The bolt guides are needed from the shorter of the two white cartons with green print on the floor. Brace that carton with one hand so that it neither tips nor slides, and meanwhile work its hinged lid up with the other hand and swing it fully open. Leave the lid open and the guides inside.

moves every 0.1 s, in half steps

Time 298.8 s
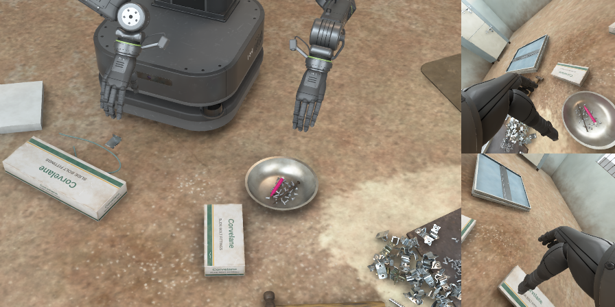C545 R437779571500600500464500407081t513490603i518589604m503590605r489590602l476588586e384707628 L544795580500600500536500593081t513510603i518411604m503410605r489410602l476412586e571767672

R500498500 L500498500
Lt500501500i500498500
Lt500507497i500492496m500495498r500498499
Lt500514493i500488493m500490494r500492496l499496497
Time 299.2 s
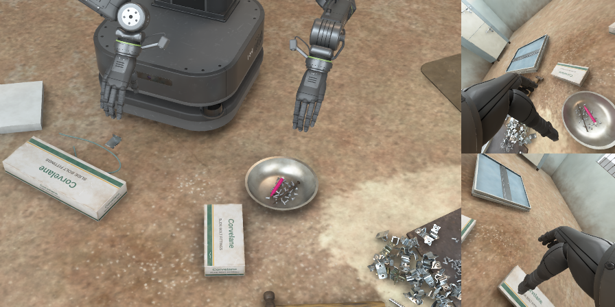C545 R438779571500600500464500407081t513490603i518589604m503590605r489590602l476588586e384707628 L544795580500600500536500593081t513512603i518410604m503409605r489410602l476412586e571766672

Lt499517489i500483489m500483488r500486492l499491493
Lt499514489i500484489r500485490l498485486
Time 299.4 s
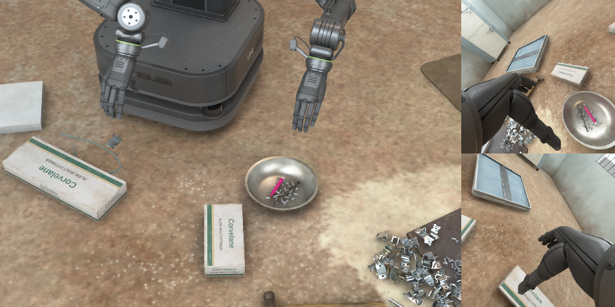C545 R438779571500600500464500407081t513490603i518589604m503590605r489590602l476588586e384707628 L544795580500600500536500593081t513520599i518404601m503404602r489405600l476411585e571766672

Li500488491m500491493l499487488
Lt501504496i500492493m500494496r500494495
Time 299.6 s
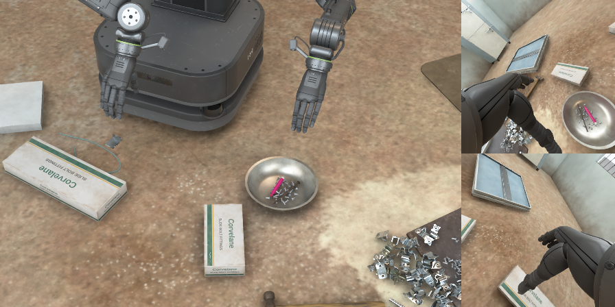C545 R438779571500600500464500407081t513490603i518589604m503590605r489590602l476588586e384707628 L544795580500600500536500593081t512529592i517395596m503394594r489395593l476403578e571766672

Lt501502498i500498497r500495495
Li500497495l499497496
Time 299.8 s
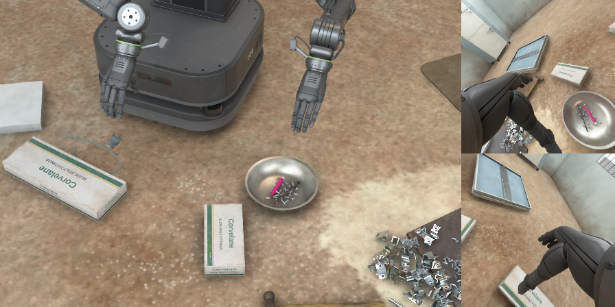C545 R438779571500600500464500407081t513490603i518589604m503590605r489590602l476588586e384707628 L544795580500600500536500593081t513531590i517393594m503390592r489391590l475398574e571766672

Lm500499499r500498498l499497496
hold
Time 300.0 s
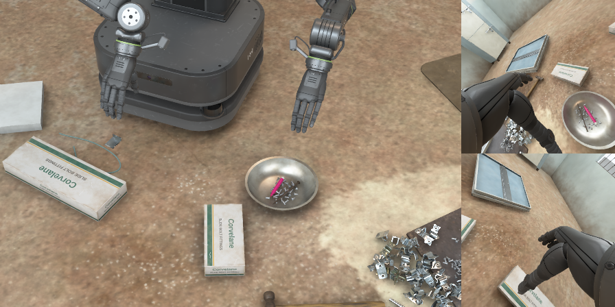C545 R438779571500600500464500407081t513490603i518589604m503590605r489590602l476588586e384707628 L544795580500600500536500593081t513531589i517391592m503389591r489389588l475398573e571766672

hold
Rt506503501i500503499m500501500 Ll499497497
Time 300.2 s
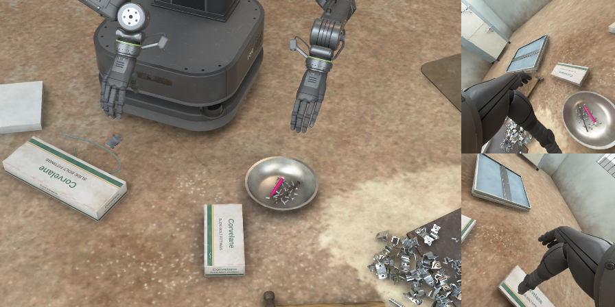C545 R438779571500600500464500407081t513490603i518589604m503590605r489590602l476588586e384707628 L544795580500600500536500593081t513531589i517390590m503389591r489389588l475397573e571766672

Rt531522501i501508497m500508499r500503499
Rt549548489i503521488m500521494r499511496l498504498
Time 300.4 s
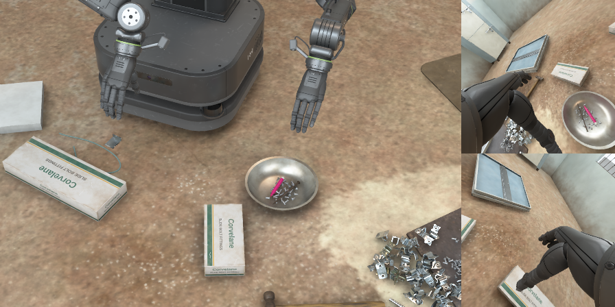C545 R438779571500600500464500407081t516491604i518591604m503590605r489590602l476588586e384707628 L544795580500600500536500593081t513531589i517390589m503389591r489389588l475396571e571766672

Rt543569472i504526481m500528489r497523487l495508494
Rt510575460i504523481m500525486r496526483l492513488
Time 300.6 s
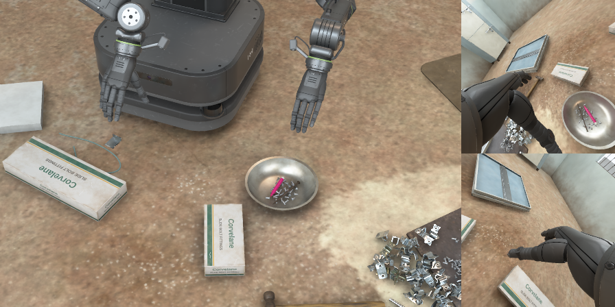C545 R438779571500600500464500407064t562532595i520607594m503610600r488602598l475590584e384707628 L544795580500600500536500593081t513531589i517390589m503389591r489389588l474395570e571766672

Rt488554469m500518487l492512488
Ri501504496m501508493r499508493l495506494
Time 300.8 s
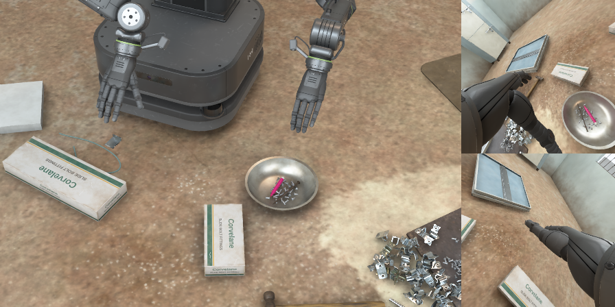C545 R438779571500600500464500407031t561576568i522617586m503623591r486618586l470598578e384707628 L544795580500600500536500593081t513531589i517390589m503389591r489389588l474395569e571766672

Rt488509497i501502498m501501499r500503497l498503497
Rt494499505i501494505m500479513r500491507l499499501
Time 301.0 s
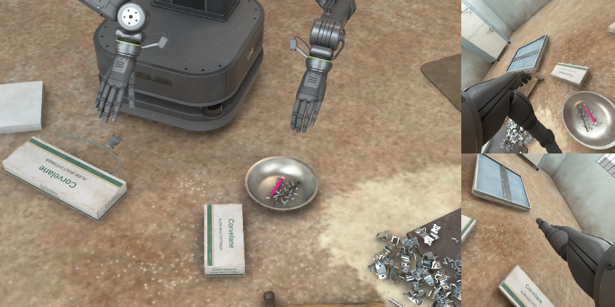C545 R438779571500600500464500407025t551584564i522618585m504626589r486620584l468599577e384707628 L544795580500600500536500593081t513531589i517390589m503389591r489389588l474395569e571766672

Rt492491511i502485512m500432512r502454518l502479511
Rt487486513i502480514m501412478r505419497l509443505
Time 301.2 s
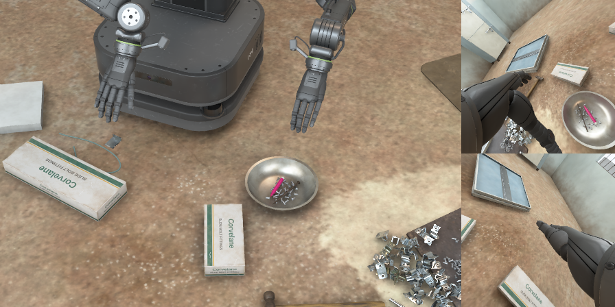C545 R438779571500600500464500407018t548584567i523615588m504613598r486614589l468599577e384707628 L544795580500600500536500593081t513531589i517390589m503389591r489389588l474395569e571766672

Rt482485510i501486509m501435454r506426461l513435477
Rt485489506i500491505m501473457r503459449l510457459
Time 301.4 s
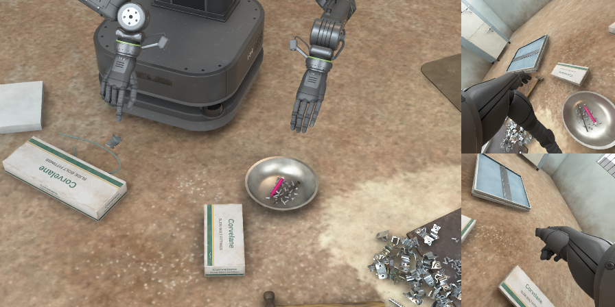C545 R438779571500600500464500407000t536572578i525599599m504536577r491540584l476544581e384707628 L544795580500600500536500593081t513531589i517390589m503389591r489389588l474395569e571766672

Rt492494501i500493503l506486467
Rt496498499m500500494l502500485
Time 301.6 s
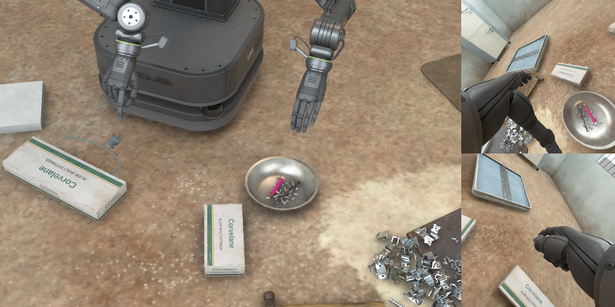C545 R438779571500600500464500407000t528567580i524596601m505533558r492532553l481531551e384707628 L544795580500600500536500593081t513531589i517390589m503389591r489389588l474395569e571766672

Rt500498500m500501495r500500496
Rl501501497 L494504499498504498500
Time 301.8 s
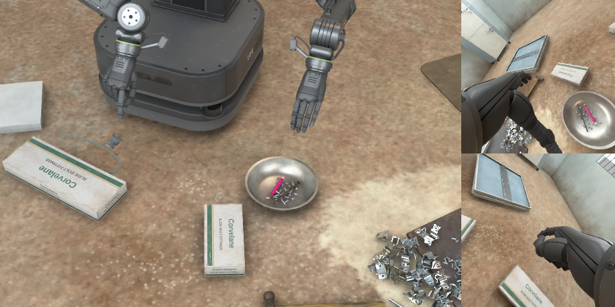C545 R438779571500600500464500407000t527567579i525593602m505534556r492532550l481531547e384707628 L544795580500600500536500593081t513531589i517390589m503389591r489389588l474395569e571766672

Rr500500499 L487512494498508498500
Rt499499500 L471526485495518497500
